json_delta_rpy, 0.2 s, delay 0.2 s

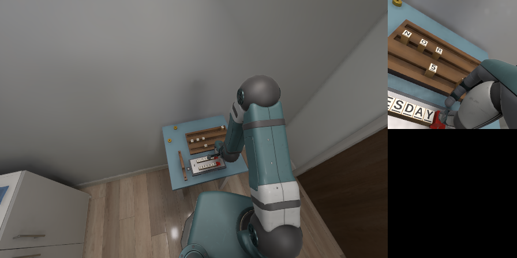R 421 163 55, -8 10 -99, 98 21 -6, 1, tips 15 36 123, 16 59 125, 6 44 74. Base. Head 14 56. Camera 5 189 901, 54 14 -83, 25 -97 0

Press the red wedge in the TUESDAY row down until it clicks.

{"arm": {"position": {"x": 0.7, "y": 0.2, "z": 10.3}, "grip": 0.04}}
